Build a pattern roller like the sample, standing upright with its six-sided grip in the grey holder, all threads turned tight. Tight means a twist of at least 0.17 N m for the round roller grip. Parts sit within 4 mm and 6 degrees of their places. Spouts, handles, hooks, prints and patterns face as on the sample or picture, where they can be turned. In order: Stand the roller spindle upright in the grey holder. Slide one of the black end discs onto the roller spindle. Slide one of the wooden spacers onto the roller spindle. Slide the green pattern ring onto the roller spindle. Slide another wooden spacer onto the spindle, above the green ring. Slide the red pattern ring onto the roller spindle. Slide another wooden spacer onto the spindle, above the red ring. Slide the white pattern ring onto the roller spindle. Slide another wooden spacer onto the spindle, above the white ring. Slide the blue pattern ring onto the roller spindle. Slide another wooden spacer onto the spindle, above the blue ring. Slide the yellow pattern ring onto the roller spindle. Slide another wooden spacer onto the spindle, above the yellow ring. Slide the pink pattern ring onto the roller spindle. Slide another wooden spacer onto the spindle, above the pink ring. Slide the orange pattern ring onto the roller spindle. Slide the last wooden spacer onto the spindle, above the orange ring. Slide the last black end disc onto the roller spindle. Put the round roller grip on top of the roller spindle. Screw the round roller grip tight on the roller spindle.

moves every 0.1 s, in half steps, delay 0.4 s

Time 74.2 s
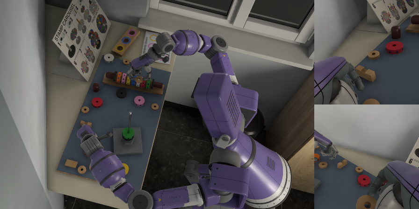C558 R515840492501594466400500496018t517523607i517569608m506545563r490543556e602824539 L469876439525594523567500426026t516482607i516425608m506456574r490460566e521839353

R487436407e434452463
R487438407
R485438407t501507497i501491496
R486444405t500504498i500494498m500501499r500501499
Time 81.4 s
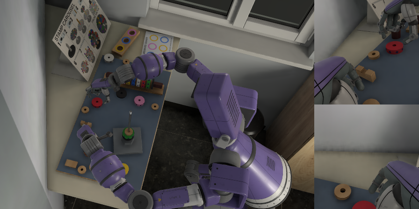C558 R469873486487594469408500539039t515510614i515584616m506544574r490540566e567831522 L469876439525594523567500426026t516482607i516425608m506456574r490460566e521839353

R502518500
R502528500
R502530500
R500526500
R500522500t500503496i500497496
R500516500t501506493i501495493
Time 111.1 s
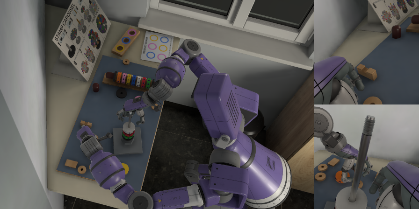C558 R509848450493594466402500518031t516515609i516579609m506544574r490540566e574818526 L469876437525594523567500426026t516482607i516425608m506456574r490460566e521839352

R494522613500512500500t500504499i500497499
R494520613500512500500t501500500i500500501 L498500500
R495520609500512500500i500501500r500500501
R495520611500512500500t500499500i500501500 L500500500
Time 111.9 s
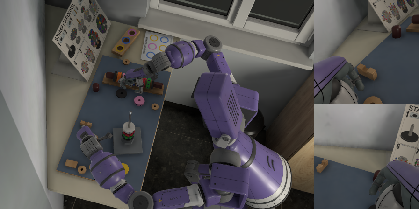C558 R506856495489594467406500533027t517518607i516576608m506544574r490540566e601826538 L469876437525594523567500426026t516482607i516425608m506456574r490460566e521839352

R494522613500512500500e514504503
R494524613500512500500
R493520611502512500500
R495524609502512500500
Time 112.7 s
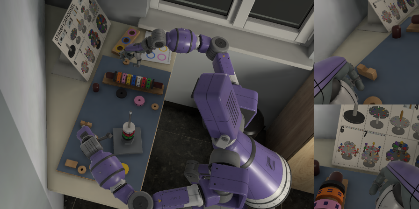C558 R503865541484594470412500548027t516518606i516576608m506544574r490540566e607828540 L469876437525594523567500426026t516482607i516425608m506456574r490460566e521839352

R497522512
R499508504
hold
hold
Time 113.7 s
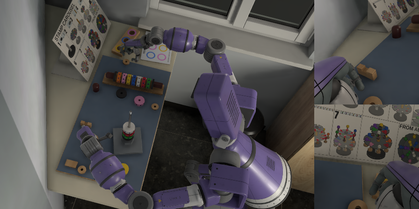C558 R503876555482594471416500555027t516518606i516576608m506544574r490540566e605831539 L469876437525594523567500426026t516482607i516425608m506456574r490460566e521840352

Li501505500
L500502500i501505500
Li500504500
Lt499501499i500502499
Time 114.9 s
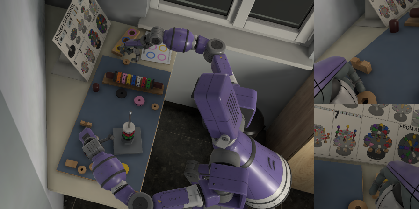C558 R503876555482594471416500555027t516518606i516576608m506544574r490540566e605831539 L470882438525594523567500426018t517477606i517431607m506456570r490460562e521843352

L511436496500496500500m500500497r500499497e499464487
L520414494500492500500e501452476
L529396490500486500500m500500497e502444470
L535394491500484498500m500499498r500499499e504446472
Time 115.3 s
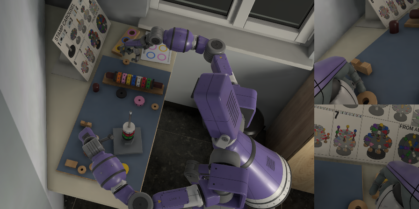C558 R503876555482594471416500555027t516518606i516576608m506544574r490540566e605831539 L470879438525594523567500426018t517477607i518432608m506456567r490460559e521841352

L535392489500484500500
L537392490500486500500
L537394490500486500500r500499499
L537392490500484498500
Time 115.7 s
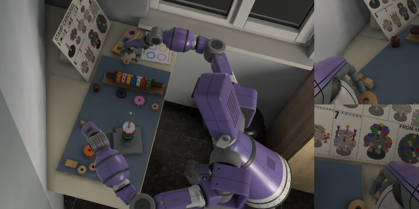C558 R503876555482594471416500555027t516518606i516576608m506544574r490540566e605831539 L475860437523594525573500432018t517477607i518432608m506456563r490459557e522831347

L535396489500484498500e509438494
L537394491500484500500
L537392490500484500500
L541398488498486500500
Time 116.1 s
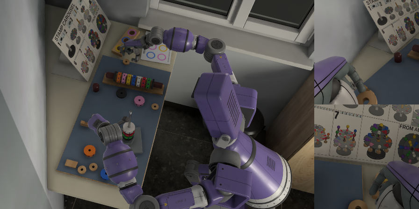C558 R503876555482594471416500555027t516518606i516576608m506544574r490540566e605831539 L483838435520594528580500440019t517477607i518432608m506455563r490457556e523820343

L554420485498488500500
L565450483500492500500e519466479
L559478484
L544496487
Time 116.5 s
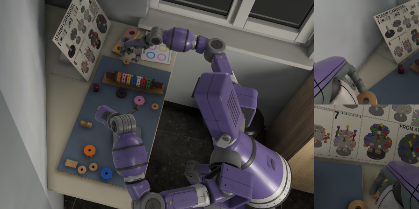C558 R503876555482594471416500555027t516518606i516576608m506544574r490540566e605830539 L490816433517594530586500450019t517477607i518432608m506455563r490457556e526808343

L524502493
hold
hold
hold
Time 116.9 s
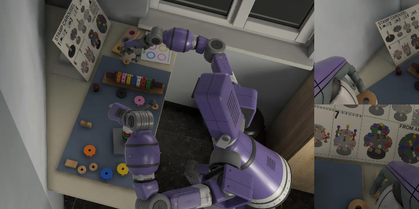C558 R503876555482594471416500555027t516518606i516576608m506544574r490540566e605831539 L502810430515594530588501453019t517477607i518432608m506455563r490457556e529804339

L506502511500500498500
L511500525499500496500
L519500537499500496500
L520502541499500496500
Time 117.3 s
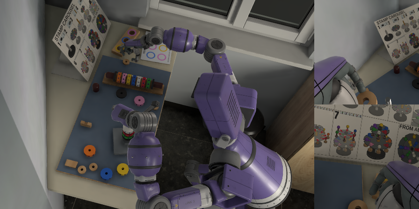C558 R503876555482594471416500555027t516518606i516576608m506544574r490540566e605831539 L503810429516594530588500453019t517477607i518432608m506455563r490457556e529804339

L514510530501500496500
L507514514
L503512505
hold
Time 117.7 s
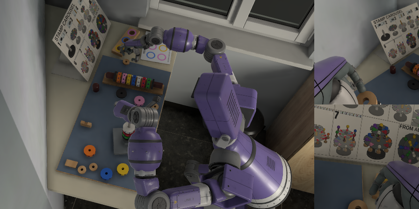C558 R503876555482594471416500555027t516518606i516576608m506544574r490540566e605831539 L506810436518594530588498453019t517477607i518432608m506455563r490457556e527802344

hold
hold
hold
L498502500
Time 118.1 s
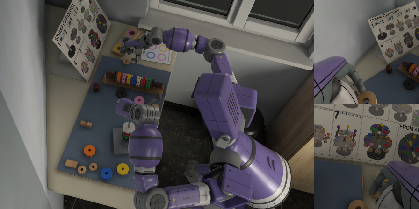C558 R503876554482594471416500555027t516518606i516576608m506544574r490540566e605831539 L507812438520593530588497453019t517477607i518432608m506455563r490457556e527803345

L498506500
L498510500
L500512500
L500512500
L500512500
L500512498
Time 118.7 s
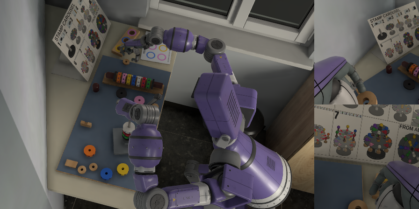C558 R503876555482594471416500555027t516518606i516576608m506544574r490540566e605831539 L507813438519593530588497453019t517477607i518432608m506455563r490457556e527804345

L500512498
L500512500e503496495
L500512500e503496497
L500510500e501502496
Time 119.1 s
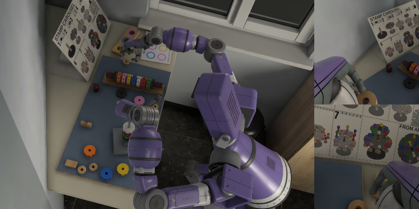C558 R503876555482594471416500555027t516518606i516576608m506544574r490540566e605831539 L507816438519593530588497453019t517477607i518432608m506455563r490457556e526805344

L500510500
L500506500
hold
hold
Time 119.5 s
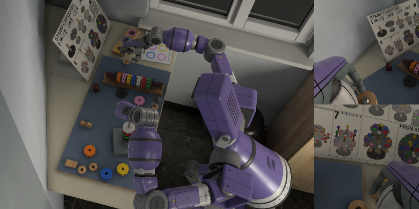C558 R503876555482594471416500555027t516518606i516576608m506544574r490540566e605831539 L507818438519593530588497453019t517477607i518432608m506455563r490457556e527805343

hold
L500512500
L500526500
L500548500500500502500
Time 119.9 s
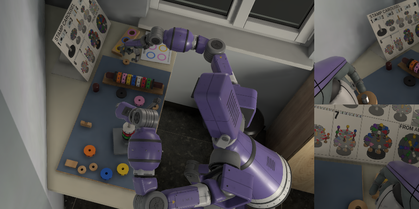C558 R503876555482594471416500555027t516518606i516576608m506544574r490540566e605831539 L507819438519593530588497453019t517477607i518432608m506455563r490457556e526806343

L500568500
L500582500499500504500
L500582500
L502574500501500504500e499534484
Re502496500 L500560500e503524488
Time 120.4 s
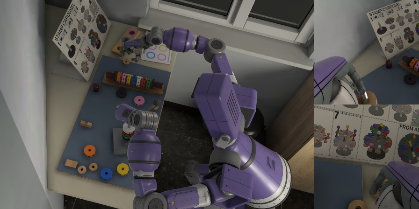C558 R503876555482594471416500555027t516518606i516576608m506544574r490540566e605831539 L507826438519594530588498453019t517477607i518432608m506455563r490457556e526810341

L500542500
L500520500t501493497i501507497
Lt500498499i500503499
Lt500501500i500499500
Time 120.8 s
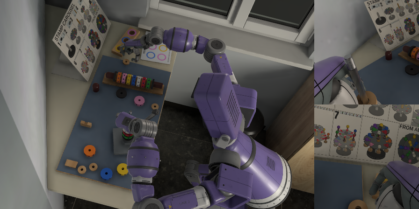C558 R503876554482594471416501555027t516518606i516576608m506544574r490540566e605831539 L507844438516594530588500453019t517477607i518432608m506455563r490457556e525818338

Lt499502500i500499500
Lt499503500i500498500
Lt499503500i500498500
Lt499505500i499494500m500501502r500501502
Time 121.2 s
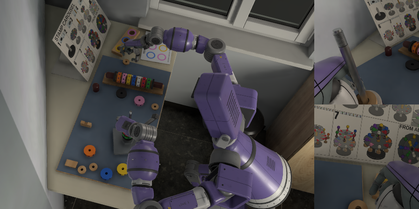C558 R503876555482594471416500555027t516518606i516576608m506544574r490540566e605830539 L507846438516594530588500453019t518477607i517431608m506455563r490457556e525819338

Lt500503500i499495500m500501505r500501505
Lt500501500m500502507r500501506
L498500498m500501507r500501506
L493498486m500500506r500501505
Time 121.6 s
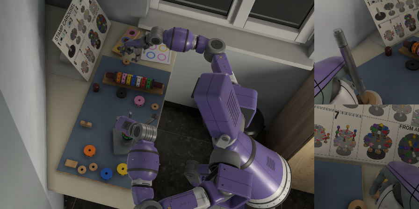C558 R503876555482594471416500555027t516518606i516576608m506544574r490540566e605830539 L507846438516594530588500453024t517480607i517428608m506455563r490457556e525819338

L485498472r500501504
L474498451500504500500
L463502433500510500500t499502500i499498499m500500501
L459522426500518500500t498508508i498492508
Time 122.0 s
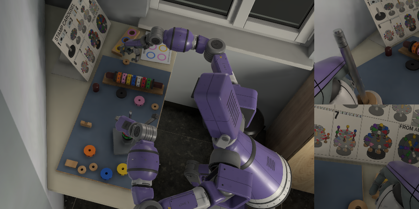C558 R503876555482594471416500555027t516518606i516576608m506544574r490540566e605830539 L507846438516594530588500453027t517482607i517424608m506457571r490459563e526819337

L462546430500522500500i499493508
L462566430498526500500
L462570428498526500500e529532459
L460572428500526500500e528530465
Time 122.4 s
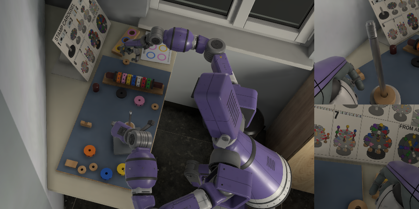C558 R503876555482594471416500555027t516518606i516576608m506544574r490540566e605830539 L501846427517594530586500449029t516483607i516423608m506457574r490460566e531823327

L460570428500526500500e525528471
L464566431500526500500
L465560435500524500500
L474544451500518502500
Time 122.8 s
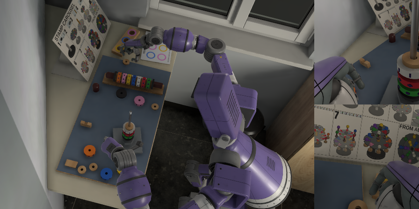C558 R503876555482594471416500555027t516518606i516576608m506544574r490540566e605830539 L494859412523594526576500435039t515490615i515416616m506457574r490460566e537830318

L482528468500512502500
L491514484
hold
hold
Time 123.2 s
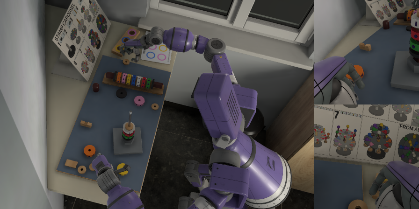C558 R503876555482594471416500555027t516518606i516576608m506544574r490540566e605830539 L487872398527594522564500423039t515490615i515417616m506457574r490460566e539836315

hold
L505510503
L509520504
L509526504
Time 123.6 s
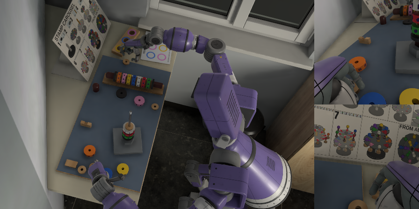C558 R503876555482594471416500555027t516518606i516576608m506544574r490540566e605830539 L485875395527594521561500420039t515490615i515417616m506457574r490460566e540837315

L505524503t501497496i500503496
L502522500t501495493i500505493
L500514500t501495493i501504493
L500508500t501496495i501504496
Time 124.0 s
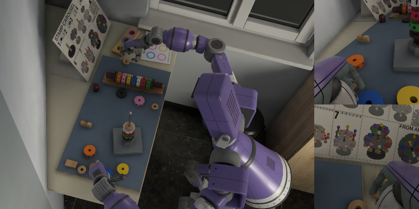C558 R503876555482594471416500555027t516518606i516576608m506544574r490540566e605830539 L486878396527594521561500420039t515490615i515417616m506457574r490460566e540838315

Lt500499502i500502501
Lt499496503i500506502m500500497r500500498
Lt499493503i500509501r500500497
Lt500492500i501508499m500500497
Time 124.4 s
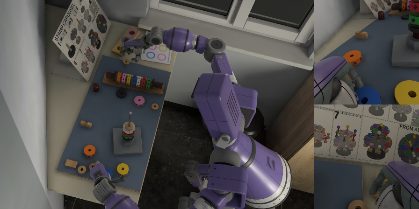C558 R503876555482594471416500555027t516518606i516576608m506544574r490540566e605830539 L487881396527594521561500421032t516485608i516420608m506457574r490460566e540839315

L500504500i501508498m500500497r500500497
Lt501492498m500500497r500500497
Lm500500497
L500502500m500500497r500500497
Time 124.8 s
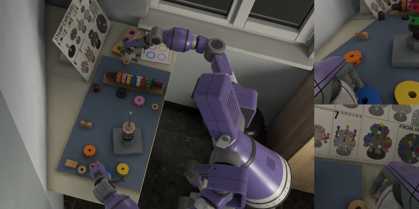C558 R503876555482594471416500555027t516518606i516576608m506544574r490540566e605830539 L487881396527594521561500421031t515485611i515422611m506457570r490460562e540839315

L500488500
L502470502t500492499m500500497r500499497
L506440511500498500500
L512418521500496500500e491468506
L518404532500494500500m500499498r500499499e488460510
L520402539500492500500e487458512
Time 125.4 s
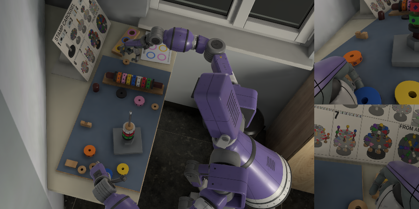C558 R503876555482594471416500555027t516518606i516576608m506544574r490540566e605830539 L487879396527594521561500420031t516485610i515422610m506457566r490460558e540838315

L521402543500490500500
L521402543500490500500
L522402541500492498500
L522402541500492498500
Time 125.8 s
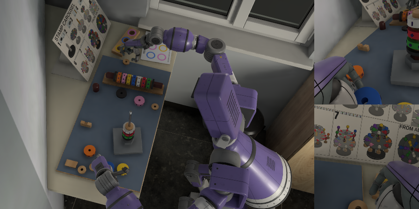C558 R503876555482594471416500555027t516518606i516576608m506544574r490540566e605830539 L489863401526594522563500422031t515485610i515422610m507456564r490458557e538831316

L522402541500490500500e480448535
L522404541500490500500e482446535
L522404541500492500500e485444540
L523404544500492500500e487446542
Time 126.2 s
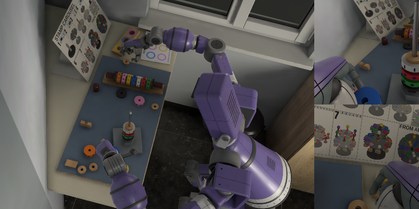C558 R503876555482594471416500555027t516518606i516576608m506544574r490540566e605830539 L493843410525594523568500427031t515485610i515422610m507456563r490458556e534823322

L524416548500490500500e488448547
L529424557500492500500e491444551
L533456564500496500500
L536482569
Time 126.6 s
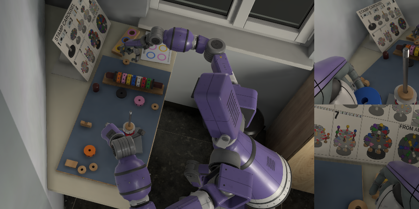C558 R503876555482594471416500555027t516518606i516576608m506544574r490540566e605830539 L498821419524594525573500432031t515485610i515422610m507456563r490458556e531812330

L532500560
L522504541
L510504521
L503502507
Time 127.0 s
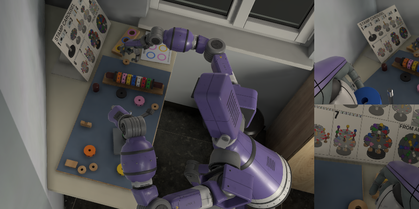C558 R503876555482594471416500555027t516518606i516576608m506544574r490540566e605831539 L504811430523594526576499435031t515485610i515422610m507456563r490458556e528803340

hold
hold
hold
L500502500
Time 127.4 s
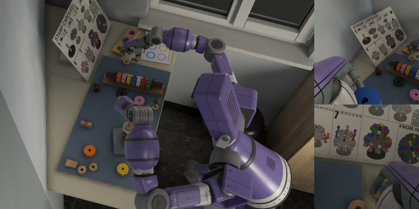C558 R503876555482594471416500555027t516518606i516576608m506544574r490540566e605830539 L508811438523594526576500435031t515485610i515422610m507456563r490458556e527802344

L500506502
L500510502
L500512500
L500512498
L500510500
L500510500
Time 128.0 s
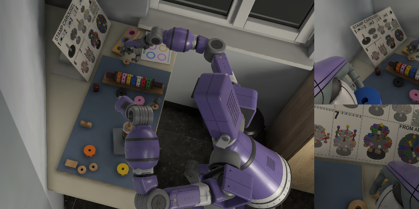C558 R503876555482594471416500555027t516518606i516576608m506544574r490540566e605830539 L508812438523594526576500435031t515485610i515422610m507456563r490458556e527803344

L500510500
L500512500
L500512500
L500512500
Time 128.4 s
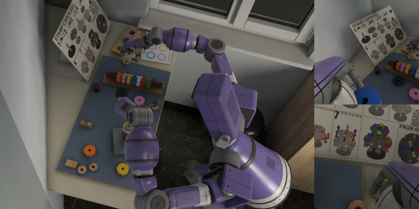C558 R503876555482594471416500555027t516518606i516576608m506544574r490540566e605830539 L508814438523594526576500435031t515485610i515422610m507456563r490458556e527804343

L500508500
L500504500
hold
hold
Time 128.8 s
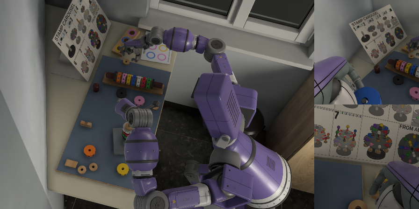C558 R503876555482594471416500555027t516518606i516576608m506544574r490540566e605830539 L508817438523594526576500435031t515485610i515422610m507456563r490458556e527805342

L500516500
L500536500
L500564500e500524482
L500586500500498500500
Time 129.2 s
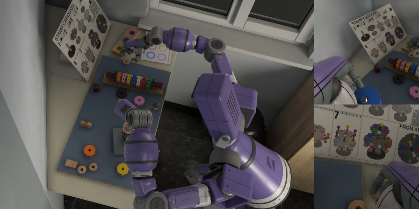C558 R503876555482594471416500555027t516518606i516576608m506544574r490540566e605830539 L508818438523594526576500435031t515485610i515422610m507456563r490458556e527805342

L500592498
L500582500
L500558500
L500534500t501494499i501505499r500499500
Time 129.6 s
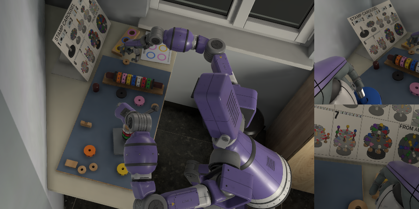C558 R503876555482594471416500555027t516518606i516576608m506544574r490540566e605831539 L508829438522594526576500435031t515485610i515422610m507456563r490458556e526810339

Lt500498500i500502500
Lt500501501i500500501r500501500
Lt500501502i500499502r500501500
Lt499502504i500499504
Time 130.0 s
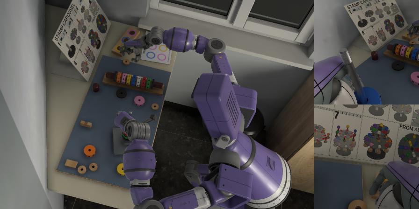C558 R503876555482594471416500555027t516518606i516576608m506544574r490540566e606831539 L508842438522594526576500435031t515485610i515422610m507456563r490458556e526817337

Lt499501503i500499504
Lt500501503
Lt501501501i500499501m500501502r500500502
L498500498i500498500m500501506r500501505
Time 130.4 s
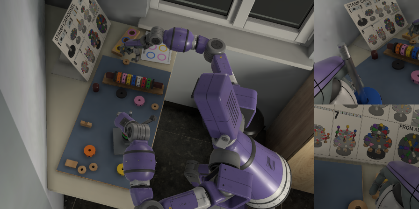C558 R503876555482594471416500555027t516518606i516576608m506544574r490540566e605831539 L508842438522594526576500435035t515487613i515420613m507456563r490458556e526817337

R498500498500504500500 L490500490t500501499r500502506
R497500493500510500500 L480498477i500498500m500500506r500501506
R495500493500512500500 L466496460500502500500t500501500m500500506r500500505
R497500493500512502500 L456500446500506500500t500501500r500500503
L467520444500508500500r500500502e519518459
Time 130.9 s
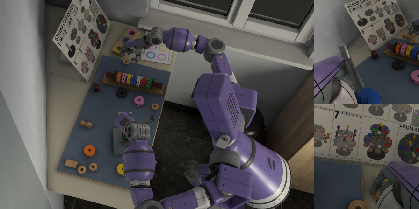C558 R503876555482594471416500555027t516518606i516576608m506544574r490540566e605831539 L507842438522594526576500435036t515489615i515418615m507457567r490459560e526817337

R500500498500504500500 L486546450500510500500e522526456
R500500500 L498568451500512500500e524536454
L503582446500512500500e529546451
L506586442500512500500e536540448
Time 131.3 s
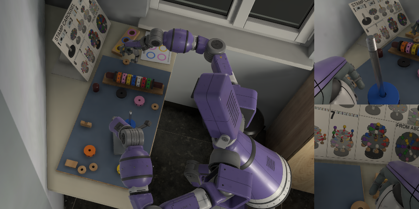C558 R502876553479594473421500561027t516518606i516576608m506544574r490540566e606831539 L500842429523594525575500433038t515490615i515417615m506457573r490460565e529820330

L507586440500514500500
L507582438500514500500
L507570438500512500500
L505548450500510500500
